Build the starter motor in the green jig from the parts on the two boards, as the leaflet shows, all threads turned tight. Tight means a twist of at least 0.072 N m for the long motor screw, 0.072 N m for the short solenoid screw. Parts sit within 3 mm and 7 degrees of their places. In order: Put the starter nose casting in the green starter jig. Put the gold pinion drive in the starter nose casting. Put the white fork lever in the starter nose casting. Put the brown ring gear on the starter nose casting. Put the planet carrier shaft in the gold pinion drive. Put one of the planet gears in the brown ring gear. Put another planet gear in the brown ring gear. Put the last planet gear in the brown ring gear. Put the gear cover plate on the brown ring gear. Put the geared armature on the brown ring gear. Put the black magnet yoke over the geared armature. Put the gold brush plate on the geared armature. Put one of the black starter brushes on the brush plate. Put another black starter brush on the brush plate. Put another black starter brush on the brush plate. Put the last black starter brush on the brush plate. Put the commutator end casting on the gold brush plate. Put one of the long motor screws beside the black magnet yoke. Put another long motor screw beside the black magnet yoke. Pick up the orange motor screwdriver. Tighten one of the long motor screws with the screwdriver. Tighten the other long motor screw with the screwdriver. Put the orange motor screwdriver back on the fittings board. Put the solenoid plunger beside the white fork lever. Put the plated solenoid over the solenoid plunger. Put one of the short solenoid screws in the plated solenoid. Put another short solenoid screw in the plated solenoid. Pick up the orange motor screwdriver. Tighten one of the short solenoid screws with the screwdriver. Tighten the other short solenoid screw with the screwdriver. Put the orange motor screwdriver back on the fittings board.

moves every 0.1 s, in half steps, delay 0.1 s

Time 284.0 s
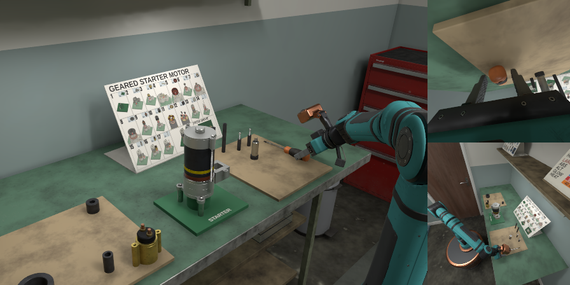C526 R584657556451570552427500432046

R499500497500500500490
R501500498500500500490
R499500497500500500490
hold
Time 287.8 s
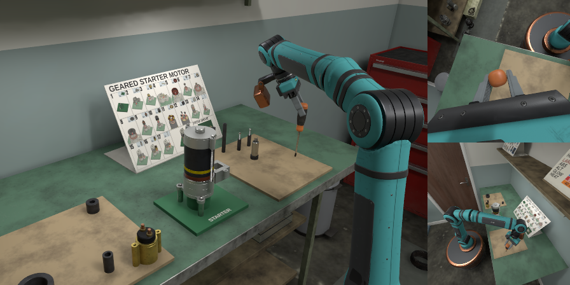C526 R582618559547587486471500404033

R497506498516500554500
R497504498516500550508
R497502498514500544500
R497502498513500535508
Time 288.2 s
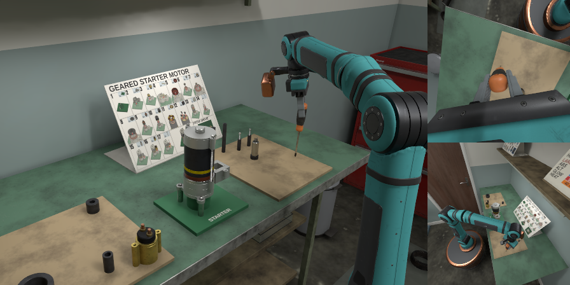C526 R581620560516599495471500404032

R498512499508500523500
R499522497
R498530499
R499534497
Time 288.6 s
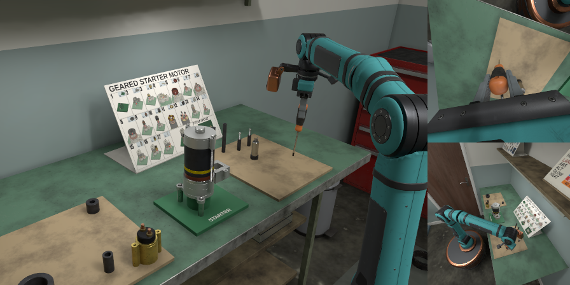C526 R581621560499600501471500404032

R501530498
R501526498
hold
hold
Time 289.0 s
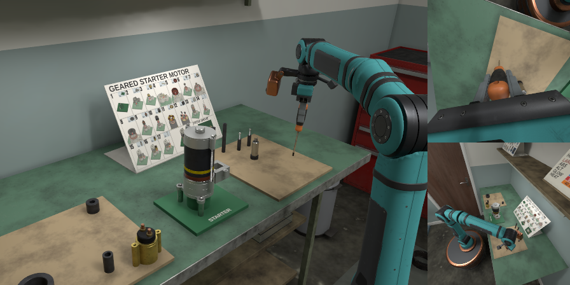C526 R581625560499600501471500404032

hold
R496506500
R491506500
R487506502
R488506500
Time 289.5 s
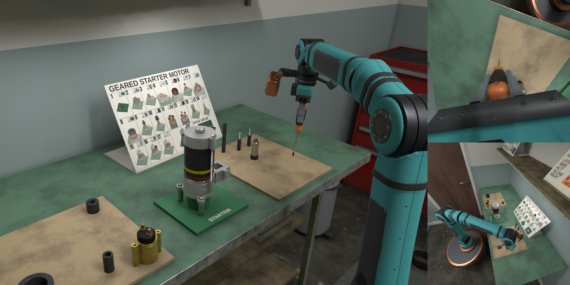C526 R580625560499600500471500404032

R491506500
hold
hold
hold
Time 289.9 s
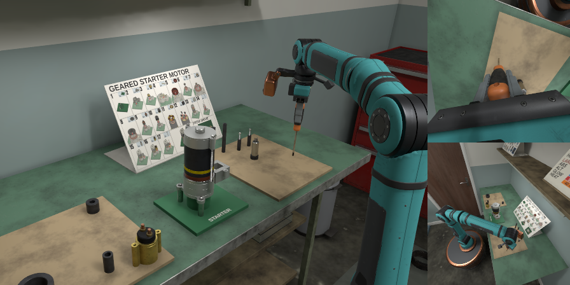C526 R578625561499600501471500404032

R501494498500500500490
R499480497500498500500
R493460492500494500500
R483442481501486498500
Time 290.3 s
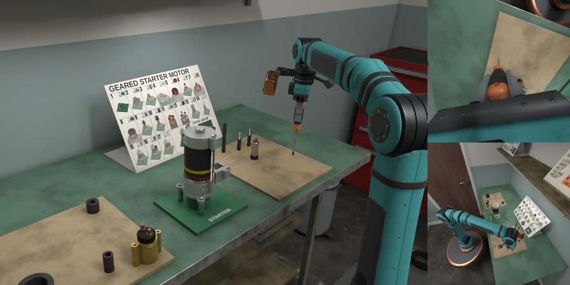C526 R578623561499600500471500404031

R460436464501470498500
R440436448500454500500
R423438437500446500500
R414440432500446500500
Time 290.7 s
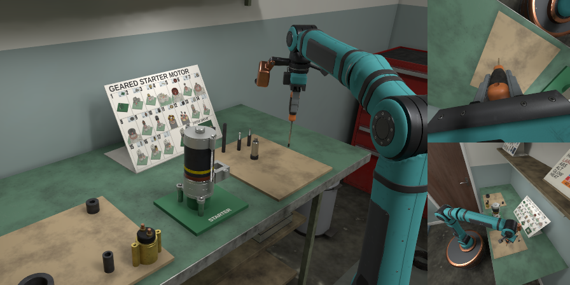C526 R570612554500600501493501400031

R412442428500446500500
R412442428499448502500
R413444429499448502500
R412442428499448502500
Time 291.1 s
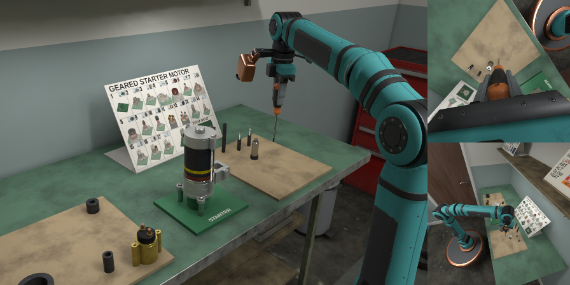C526 R554602541500600501527501404031

R412442428500446500500
R412442428498446499500
R412444428498446499500
R412444428497448501500
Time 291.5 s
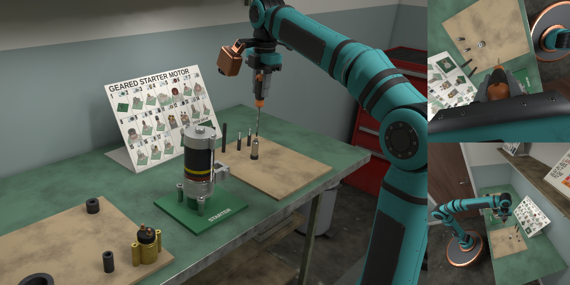C526 R537591528500600501559501419031

R412442428499446502500
R411442430499446502500
R411442430500446500500
R411444430500446500500
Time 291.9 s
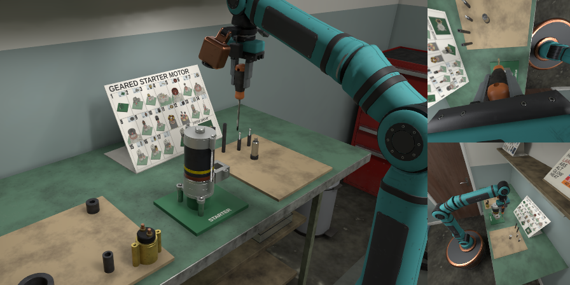C526 R521581515500600501583501444031

R412444428500444500500
R413444429497444501500
R413444429497446501500
R412446431499446502500
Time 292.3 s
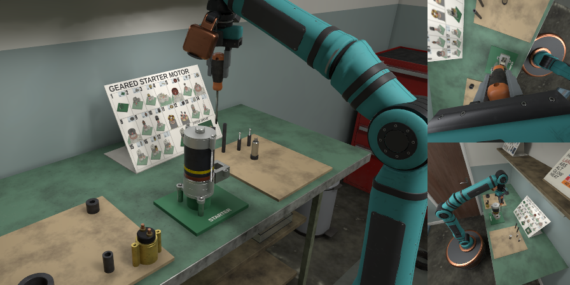C526 R504571503500600501597500477031

R419454437500446500500
R433466444500448500500
R452486462498462499500
R474502477500476500500
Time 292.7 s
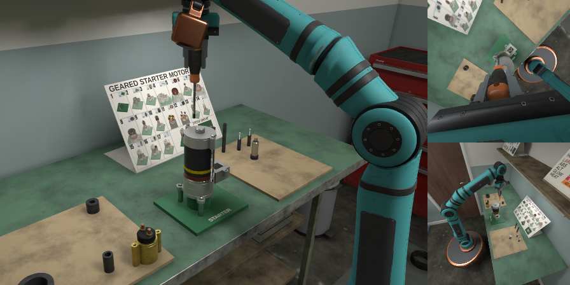C526 R490563491500600501599500510031

R490506490499488502500
hold
hold
hold
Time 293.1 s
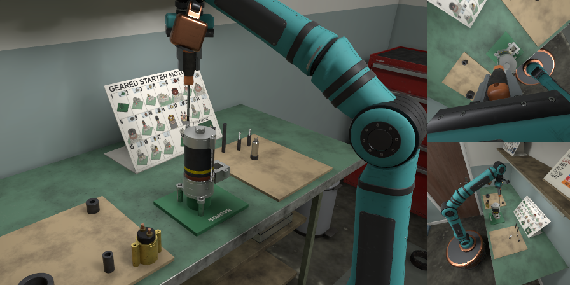C526 R488564490499600500598501518031

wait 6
R501498498501500498500
R502500497499500497500
R502502497
R503506499
